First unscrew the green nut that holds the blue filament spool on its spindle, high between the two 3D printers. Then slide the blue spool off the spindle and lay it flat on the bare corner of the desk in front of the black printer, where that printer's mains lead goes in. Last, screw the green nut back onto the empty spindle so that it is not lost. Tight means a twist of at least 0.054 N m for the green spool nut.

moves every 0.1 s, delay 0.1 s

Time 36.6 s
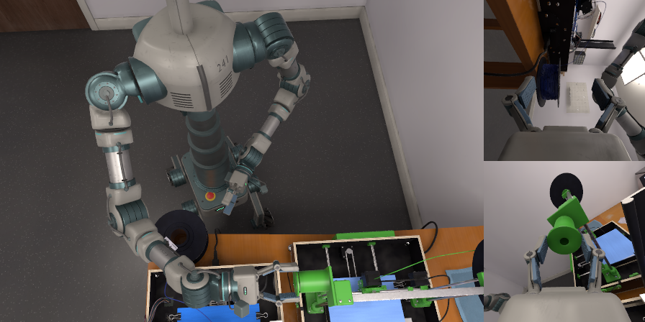C565 R528717275600500507505554416059e419746321 L483799343460500408500400500096e546774456

R501499500555500503500
R501499500555500503500
R500499500554500502500
R500499500554500502500
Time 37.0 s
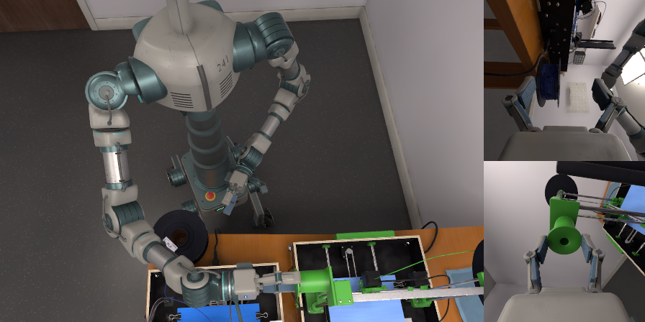C565 R528717275600500506500600495059e416744319 L483799343460500408500400500096e546774456

R499499500554500503500e496497498
R499499500554500503500
R499499500554500503500
R498499501554500503500
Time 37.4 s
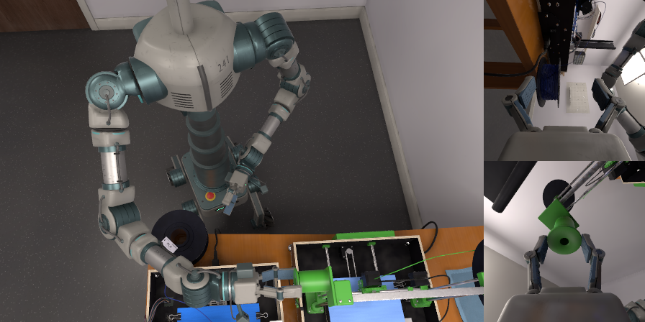C565 R528717275600500506496578563059e414743318 L483799343460500408500400500096e546774456

R498499501555500503500
R497499501554500503500
R497499501550500503500
R497499501532500502500
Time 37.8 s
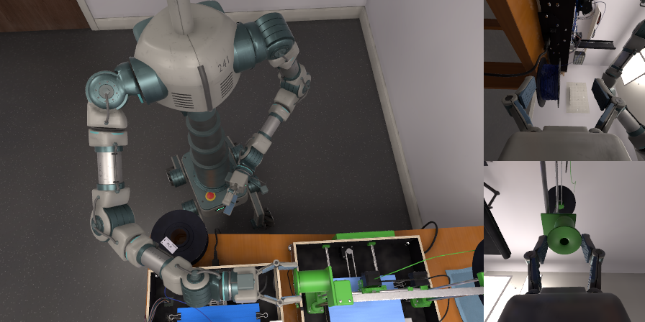C565 R528717275600500506494495600059e411739316 L484799343460499408501400500096e546774456

hold
hold
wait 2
R499498501500500500500
hold
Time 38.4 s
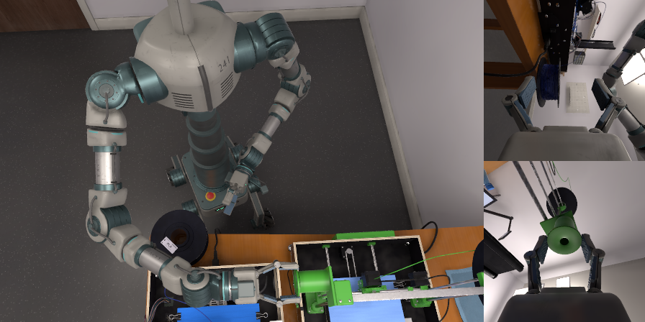C565 R528717275600500506495467594059e409737315 L484799343460499408501400500096e546774456

hold
hold
R498498501499500500513
hold
hold
